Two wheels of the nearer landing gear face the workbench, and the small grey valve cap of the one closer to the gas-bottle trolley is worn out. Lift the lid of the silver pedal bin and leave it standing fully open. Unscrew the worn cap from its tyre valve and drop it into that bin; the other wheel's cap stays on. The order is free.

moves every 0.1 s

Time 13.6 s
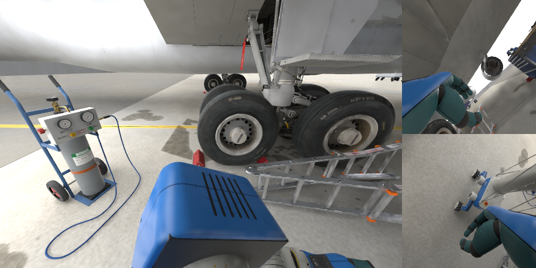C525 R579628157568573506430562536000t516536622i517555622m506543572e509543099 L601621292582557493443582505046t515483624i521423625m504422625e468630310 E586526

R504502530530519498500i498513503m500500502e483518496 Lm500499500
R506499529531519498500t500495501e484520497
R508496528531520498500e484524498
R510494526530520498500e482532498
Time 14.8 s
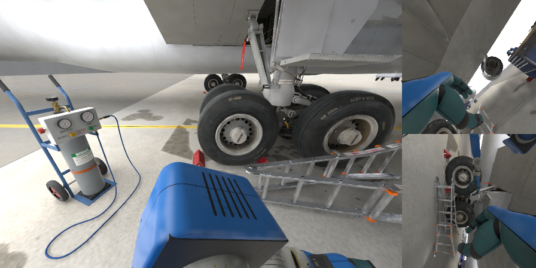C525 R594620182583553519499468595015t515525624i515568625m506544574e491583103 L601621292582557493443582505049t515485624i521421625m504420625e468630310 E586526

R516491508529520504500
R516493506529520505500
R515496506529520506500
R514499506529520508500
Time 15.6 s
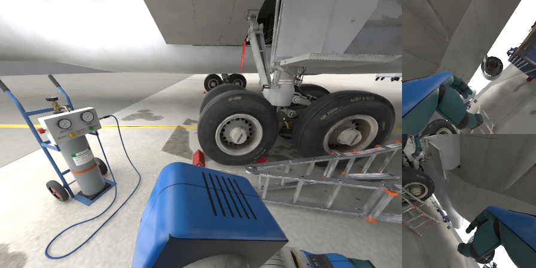C525 R606620187582555517548419533015t515525624i515568625m506544574e487613122 L601621292582557493443582505049t515485624i521421625m504420625e468630309 E586526

R507504504519513507500e500523525
R504501502511507504500e500513515
R501500501
hold
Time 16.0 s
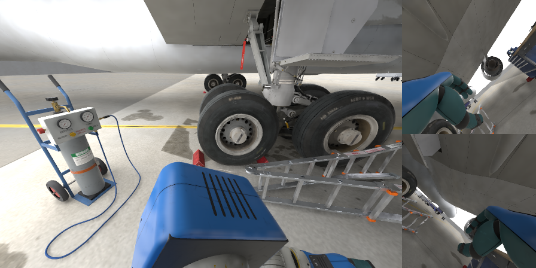C525 R608621188580557518556418512015t515525624i515568625m506544574e487619129 L601621292582557493443582505049t515485624i521421625m504420625e468630309 E586526

hold
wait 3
R499498500
hold
hold
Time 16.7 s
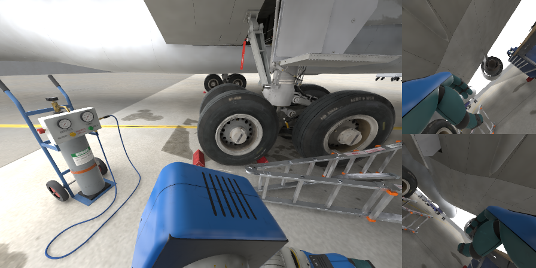C525 R607621188580557518556418512015t515525624i515568625m506544574e487619129 L601621292582557493443582505049t515485624i521421625m504420625e468630309 E586526

hold
E493501
E475504
E447507
E414512
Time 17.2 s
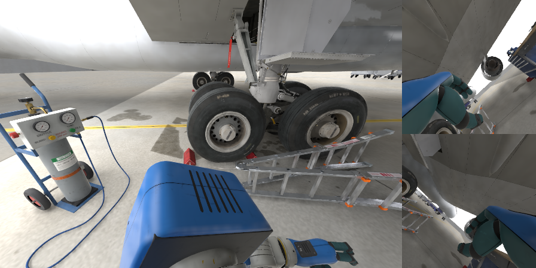C526 R612621201577557527554418519015t515525624i515568625m506544574e500619128 L594621304582557502443582498049t515485624i521421625m504420625e460630305 E579527

E384515
E359519
E342521
R499498500 E334522
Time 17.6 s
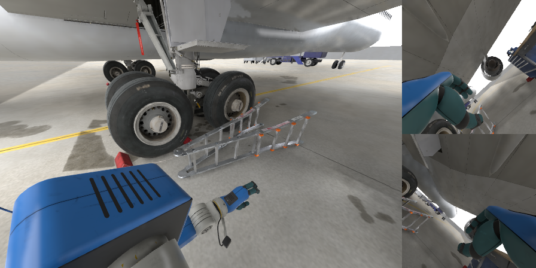C530 R612619267551557565535418545015t515525624i515568625m506544574e557617145 L541620344568557546453582468049t515485624i521421625m504420625e427629272 E546531

E335522
E347520
E368518
E397514
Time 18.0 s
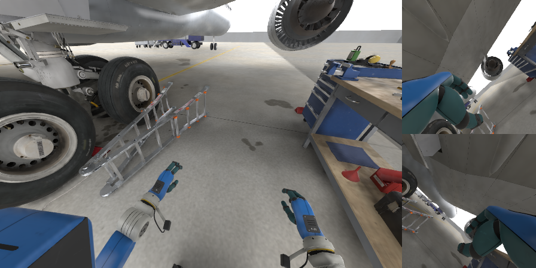C535 R572618327503557582502418557015t515525624i515568625m506544574e599616196 L468618348528557577481582446049t515485624i521421625m504420625e419627223 E510536

E431509
hold
hold
hold
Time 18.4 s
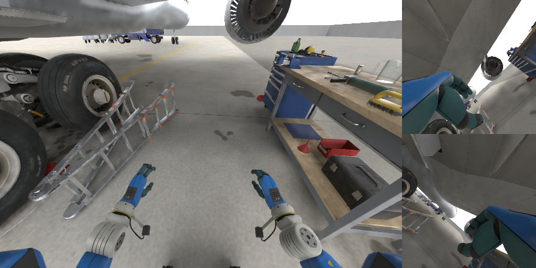C537 R554618339488557581492418557015t515525624i515568625m506544574e604616214 L449618340513557581491582444049t515485624i521421625m504420625e422627209 E500537

hold
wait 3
R500500500 L500500499
R500505500e500506501 L500505499e499506500
R500512500e500513501 L499512499e499513500
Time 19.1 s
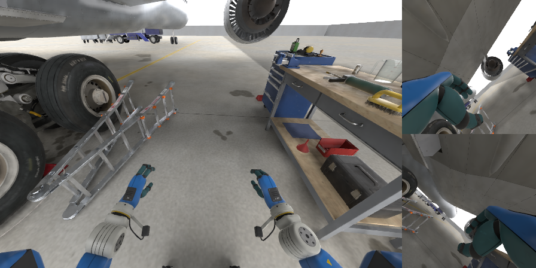C536 R554618339488557581492418556015t515525624i515568625m506544574e604616215 L449618340513557581491582444049t515485624i521421625m504420625e422627209 E500537

R500520499e500521501 L499520500e499521501
R499525500e498525499 L499525500e500524500
R499529499e495527498 L500529500e501525499
R500528500e495527498 L500528499e501524499
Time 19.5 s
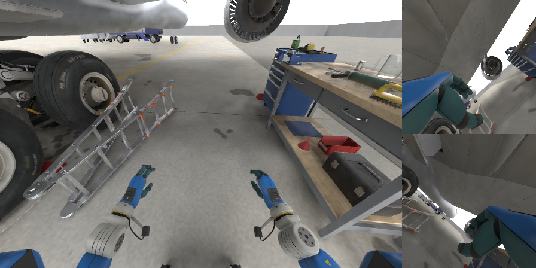C537 R554619339488557581492418557015t515525624i515568625m506544574e603616214 L449619340513557581491582444049t515485624i521421625m504420625e422627209 E500537

R500524499e498525499 L500525500e501524500
R500522500e500524500 L500522500e500524500
R500522499e501523501 L500522500e500524501
R500522500e501523501 L500522499e500524500
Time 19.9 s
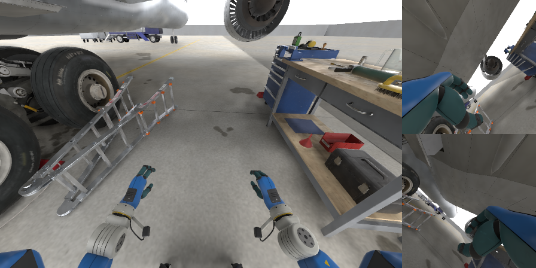C537 R554620339488557581492418557015t515525624i515568625m506544574e602617214 L449620340513557581491582444049t515485624i521421625m504420625e422627209 E500537

R500521499e501523501 L500521499e500523500
R499521500e500524501 L499522499e500523500
R499521499e501523501 L499522500e500523501
R500522500e500524501 L500523500e500523500
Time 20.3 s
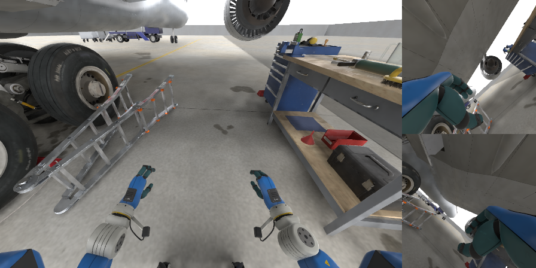C537 R554619339488557581492418556015t515525624i515568625m506544574e602617214 L449620340513557581491582444049t515485624i521421625m504420625e422627208 E500537

R500522499e501523500 L500522500e500523501
R500519500e503522502 L500518500e499523501
R500513499e506517504 L500512500e499521502
Re505509504 L500505499
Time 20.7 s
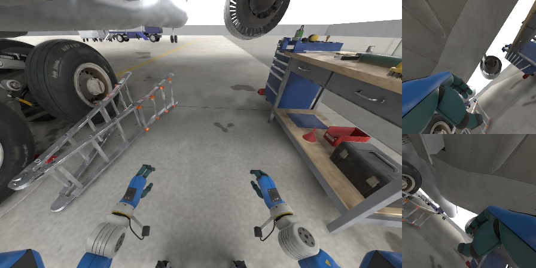C537 R554618339488557581492418556015t515525624i515568625m506544574e603616214 L449618340513557581491582444049t515485624i521421625m504420625e422627209 E500537

hold
hold
hold
hold
L500499500
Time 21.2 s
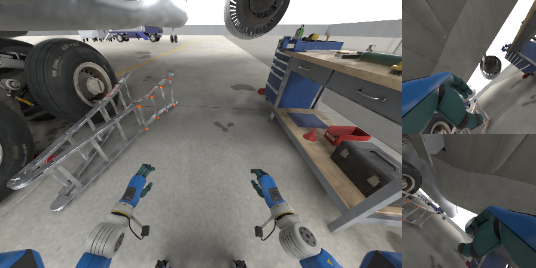C537 R554617339488557581492418556015t515525624i515568625m506544574e604616215 L449618340513557581491582444049t515485624i521421625m504420625e422627209 E500537

B501501501
B504504505
R499499500 B507509510
B511514516
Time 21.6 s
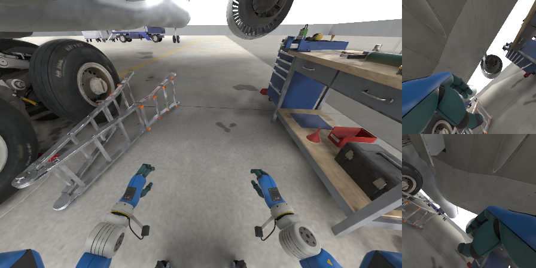C537 R553618339488557581492418556015t515525624i515568625m506544574e604616214 L448618340513557581491582444049t515485624i521421625m504420625e422627209 E500537

B515519521
B518524527
B521528531
B524532536
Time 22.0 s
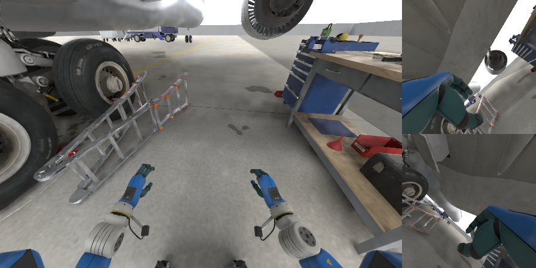C536 R553617339488557581492418556015t515525624i515568625m506544574e605616213 L448618340513557581491582444049t515485624i521421625m504420625e423627209 E500537

B528536541
B531540545
B533544549
B535547553
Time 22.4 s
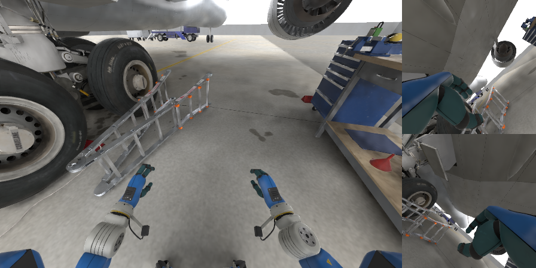C537 R553618339488557581492418556015t515525624i515568625m506544574e606616211 L448618340513557581491582443049t515485624i521421625m504420625e423627208 E500537

B537551557
B540554560
B541557562
B542558564
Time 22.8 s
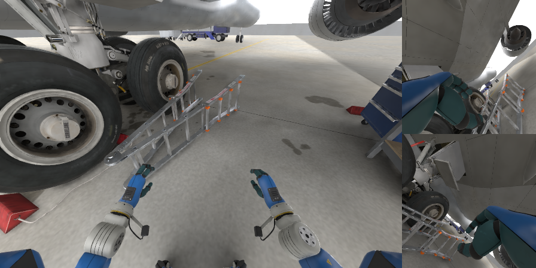C537 R553618339488557581492418557015t515525624i515568625m506544574e606616210 L448618340513557581491582443049t515485624i521421625m504420625e424627208 E500537

B543560566
B544562569
B546564570
B546564571
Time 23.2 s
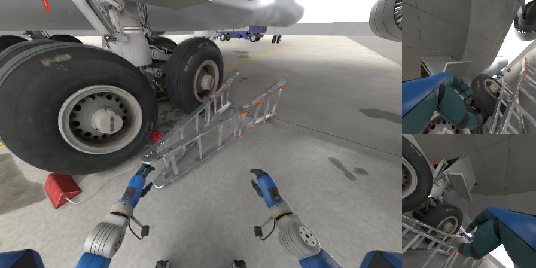C537 R553618339488557581492418557015t515525624i515568625m506544574e606616210 L448618340513557581491582443049t515485624i521421625m504420625e424627208 E500537

B546564570
B546564571
B545563569
B545562569
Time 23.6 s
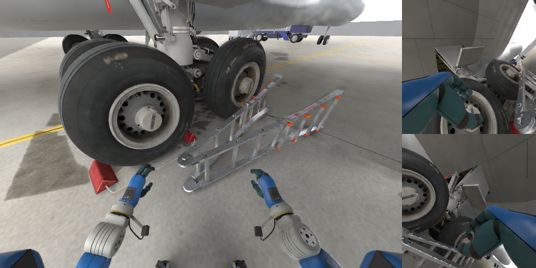C537 R553618339488557581492418557015t515525624i515568625m506544574e606616210 L448618340513557581491582443049t515485624i521421625m504420625e424627208 E500537

B543561567
B542559566
B541558564
B540555561
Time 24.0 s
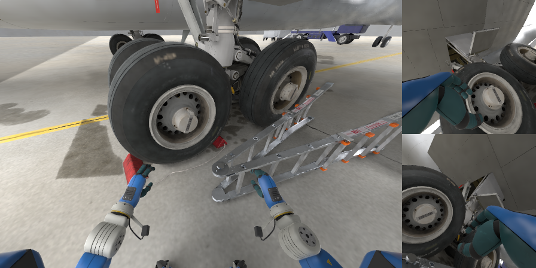C537 R554618339488557581492418557015t515525624i515568625m506544574e606616210 L449618340513557581491582443049t515485624i521421625m504420625e424627208 E500537

B539552558
B536549555
B534545551
B531542547
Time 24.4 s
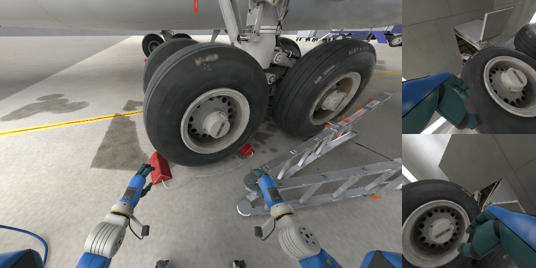C537 R554617339488557581492418557015t515525624i515568625m506544574e606616211 L449618340513557581491582444049t515485624i521421625m504420625e424627208 E500537

B529538543
B526534538
B523530534
B519525528
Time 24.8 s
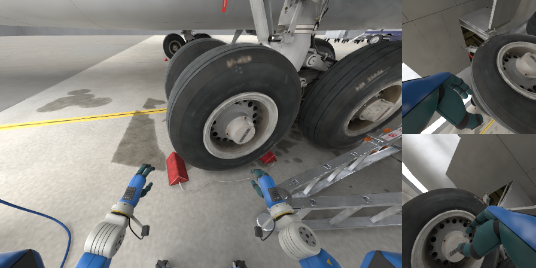C537 R554618339488557581491418557015t515525624i515568625m506544574e606616212 L449618340513557581491582443049t515485624i521421625m504420625e424627208 E500537

B516521524
B512516518
B509511513
B505506507
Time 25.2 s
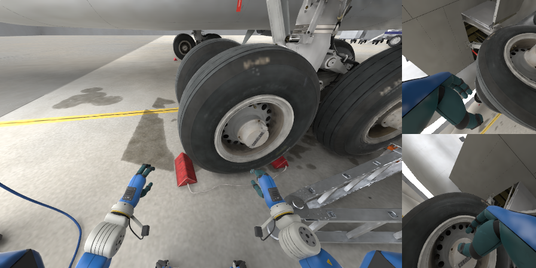C537 R554617339488557581491418557015t515525624i515568625m506544574e605616214 L449618340513557581491582444049t515485624i521421625m504420625e423627209 E500537

B504501505
B511493512
B524484526
B538476540
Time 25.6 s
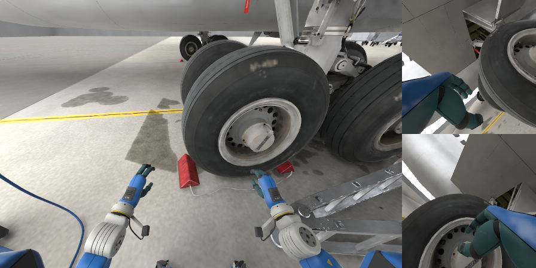C536 R554617339488557581491418556015t515525624i515568625m506544574e604616212 L449618340513557581491582444049t515485624i521421625m504420625e422627209 E500537

B545472548
B548471551
B544473548
B534479538
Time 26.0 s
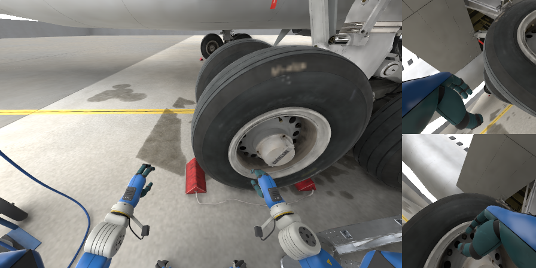C537 R553618339488557581492418557015t515525624i515568625m506544574e602616211 L448618340513557581491582443049t515485624i521421625m504420625e420627208 E500537

B520487523
hold
hold
hold
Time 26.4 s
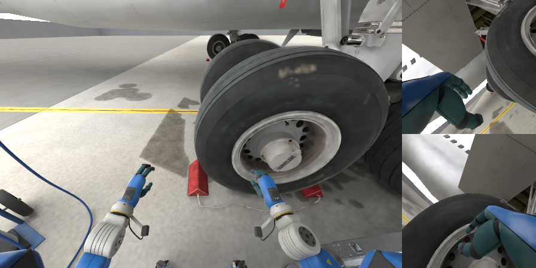C536 R553617339488557581491418556015t515525624i515568625m506544574e604616215 L448618340513557581491582444049t515485624i521421625m504420625e422627209 E500537

hold
hold
hold
hold
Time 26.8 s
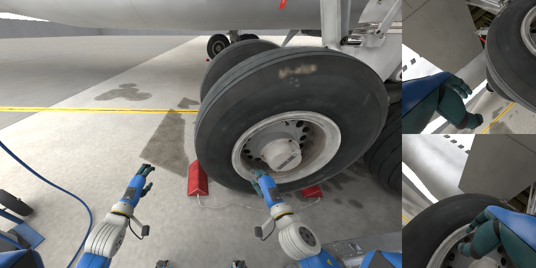C537 R554617339488557581492418556015t515525624i515568625m506544574e604616215 L449618340513557581491582444049t515485624i521421625m504420625e422627209 E500537

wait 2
R499499500500499500500
R496500500499498501500
R494502501498496502500e501500503
R491503501498495504500
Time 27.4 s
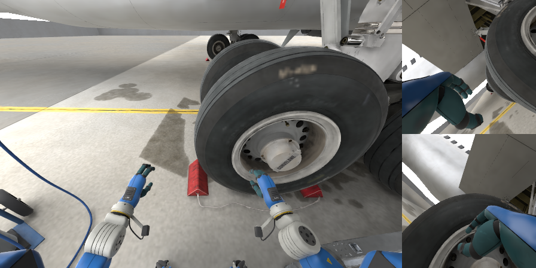C537 R552618339485558580491419557015t515525624i515568625m506544574e605615216 L449618340513557581491582444049t515485624i521421625m504420625e422627209 E500537

R488503501497493505500e501502505
R485502501497491506500e504500508
R483502501496490507500e505500510
R482501501496489509500e504500510
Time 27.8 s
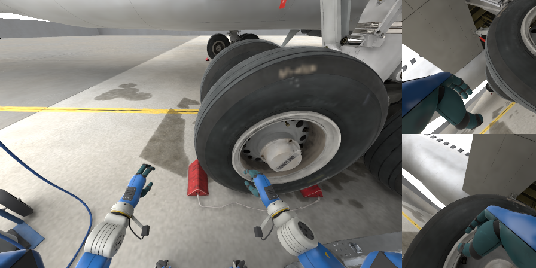C537 R547620339472560576491420560015t515525624i515568625m506544574e605616218 L449618340513557581491582444049t515485624i521421625m504420625e422627209 E500537

R480499500496488511500e504500512
R480496500497487512500e505499513
R479492500498486514500e505499514
R481488501499486515500e505499516
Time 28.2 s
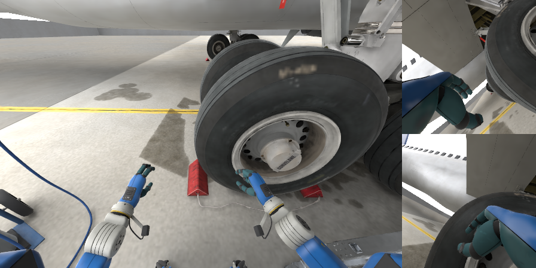C537 R538619339451557566493422562015t515525624i515568625m506544574e607616223 L449618340513557581491582444049t515485624i521421625m504420625e422627209 E500537

R483484501499486517500e506499516
R486480502500487519500
R490474503501488521500
R495470505502490522500e506498518
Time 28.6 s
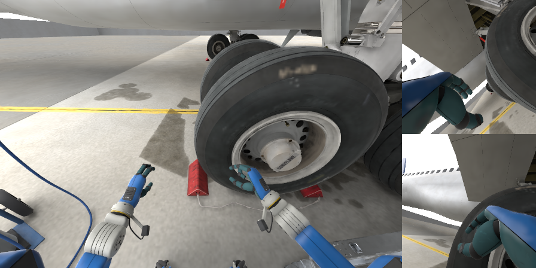C537 R532611340428542556502421561015t515525624i515568625m506544574e609616229 L449618340513557581491582444049t515485624i521421625m504420625e422627209 E500537

R501466508502492524500e506497519
R508465511503495525500e505497519
R515463514503498526500e505496519
R522463518503500527500e504497519
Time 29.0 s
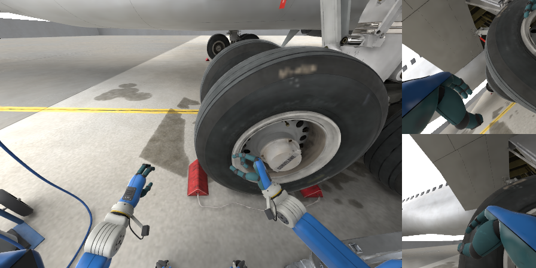C537 R533597343415514551522423559015t515525624i515568625m506544574e611614236 L449618340513557581491582444049t515485624i521421625m504420625e422627209 E500537

R529464521502503528500e504496519
R535467524502506528500e504496519
R541471527501509527500e504495519
R546476529499511526500e503496518
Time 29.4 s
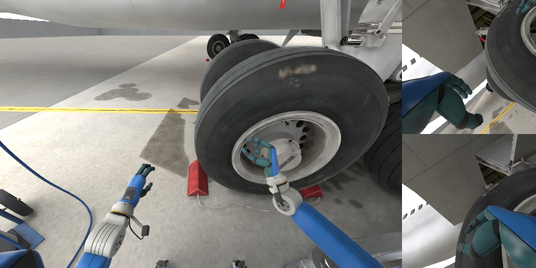C537 R546583353419482556552435555015t515525624i515568625m506544574e613612244 L449618340513557581491582444049t515485624i521421625m504420625e422627209 E500537

R550481530497513526500e503495517
R552487529496515525500e502495517
R552492529495516524500e502495517
R552498527493517522500e502495516
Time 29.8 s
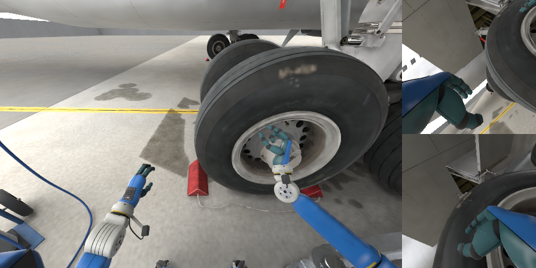C537 R567577365440461570579459545015t515525624i515568625m506544574e615609251 L449618340513557581491582444049t515485624i521421625m504420625e422627209 E500537

R551503526491517520500e502495515
R548508522490517518500e502494514
R544512519490516517500e501494513
R540514516490515516500e501494513
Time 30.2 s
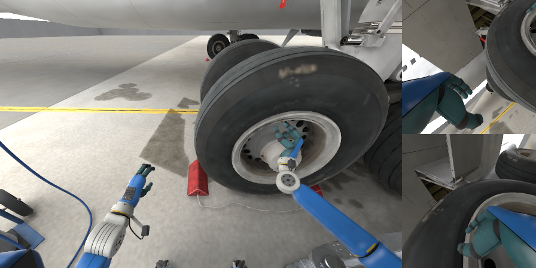C537 R587580375467459585595485529015t515525624i515568625m506544574e616607256 L449618340513557581491582444049t515485624i521421625m504420625e422627209 E500537

R537516514489514515500e501495512
R532515511489513513500e502495511
R527515509489511511500e501495509
R523514507490510509500e501495508
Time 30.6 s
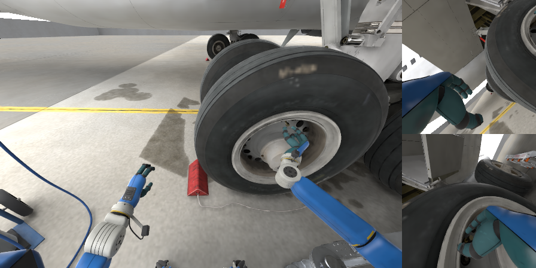C537 R601587380490468594599505513015t515525624i515568625m506544574e617605260 L449618340513557581491582444049t515485624i521421625m504420625e422627209 E500537

R519513504491508508500e501496507
R515512503493507506500e501497506
R511508502494505505500e500498505
R507505501496504503500e500498503
